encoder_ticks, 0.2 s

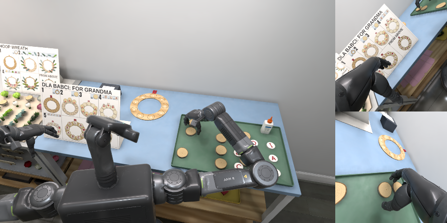R joints 98 93 -61 119 102 -70 -2, 441 -366 49, 0 0 -100, 86 51 0, 71, tips 15 4 124, 23 90 126, 6 90 125, -10 40 66, -21 39 60. L joints 105 96 -42 130 120 -84 6, 340 308 146, 3 -3 -100, -79 61 -4, 96, tips 15 12 123, 21 -106 124, 4 -106 125, -13 -107 122, -28 -104 102. Torso joints 107. Base. Camera -246 -168 880, 70 -7 -71, -11 -99 -1
3160,3104,1355,3408,3208,1250,2021,71,15,4,124,23,90,126,6,90,125,-10,40,66,-21,39,60,3248,3139,1570,3526,3410,1087,2120,96,15,12,123,21,-106,124,4,-106,125,-13,-107,122,-28,-104,102,107,0,0,2048

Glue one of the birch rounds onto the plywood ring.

3158,3088,1355,3393,3215,1251,1999,70,15,4,124,23,89,126,6,89,125,-10,40,66,-21,39,59,3248,3139,1570,3526,3410,1087,2119,96,15,12,123,21,-106,124,4,-106,125,-13,-107,122,-28,-104,102,107,0,0,2048
